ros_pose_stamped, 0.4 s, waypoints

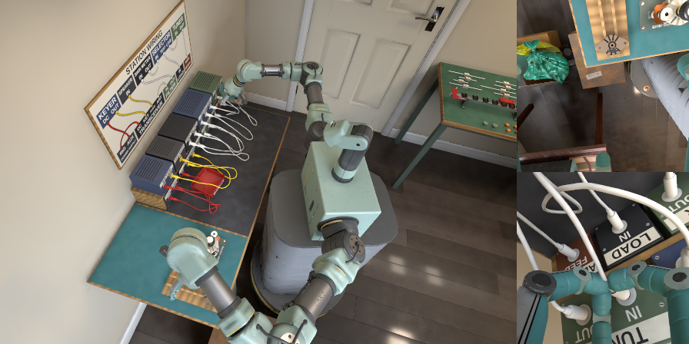R 408 -645 119, 47 -17 -87, 88 17 44, 0, tips 0 -2 133, 10 7 133, -8 3 132. L 457 281 311, 0 0 -100, 0 -100 0, 142, tips 0 82 147, 71 -41 147, -71 -41 147. Base. Camera 353 513 1190, -7 -56 -83, -100 5 5
right_pose: {position: {x: 0.4081, y: -0.6448, z: 0.1186}, orientation: {x: 0.638, y: 0.726, z: 0.093, w: 0.239}}
right_gripper: {position: 0.0000}
right_thumb: {thumb_x: 0.0000, thumb_y: -0.0018, thumb_z: 0.1327}
right_index: {index_x: 0.0103, index_y: 0.0069, index_z: 0.1325}
right_middle: {middle_x: -0.0083, middle_y: 0.0034, middle_z: 0.1319}
left_pose: {position: {x: 0.4571, y: 0.2808, z: 0.3106}, orientation: {x: 1.000, y: 0.001, z: -0.001, w: 0.000}}
left_gripper: {position: 0.1421}
left_thumb: {thumb_x: 0.0000, thumb_y: 0.0820, thumb_z: 0.1466}
left_index: {index_x: 0.0711, index_y: -0.0410, index_z: 0.1465}
left_middle: {middle_x: -0.0711, middle_y: -0.0410, middle_z: 0.1465}
base: {forward: 0.0000, left: 0.0000, turn_left: 0.000}

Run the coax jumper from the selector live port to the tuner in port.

right_pose: {position: {x: 0.4168, y: -0.6446, z: 0.1195}, orientation: {x: 0.637, y: 0.725, z: 0.094, w: 0.242}}
right_thumb: {thumb_x: 0.0000, thumb_y: 0.0034, thumb_z: 0.1302}
right_index: {index_x: 0.0059, index_y: 0.0039, index_z: 0.1296}
right_middle: {middle_x: -0.0057, middle_y: 0.0032, middle_z: 0.1300}
left_pose: {position: {x: 0.4574, y: 0.2804, z: 0.3105}, orientation: {x: 1.000, y: 0.001, z: -0.001, w: 0.001}}
base: {forward: 0.0001, left: 0.0000, turn_left: 0.000}
